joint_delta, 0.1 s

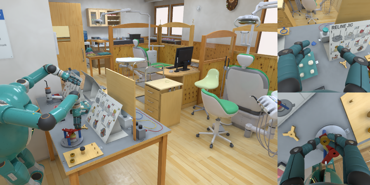R joints 83 53 -57 104 85 -99 169, 467 -146 100, 2 -1 -100, -22 -98 1, 19, tips 0 -18 145, 12 17 147, -12 19 147. L joints 89 84 -45 138 -117 83 -13, 484 215 314, 82 -5 -57, -3 -100 5, 73, tips 0 46 145, 12 -45 147, -12 -44 147. Torso joints 466. Base. Camera 549 -1422 801, 26 90 -35, 96 -28 -1

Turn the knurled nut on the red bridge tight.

R500501500502501503372503t500498500i500502500m500502500 L500500500500500500500501t500501500i500499500m500500500 B500500500
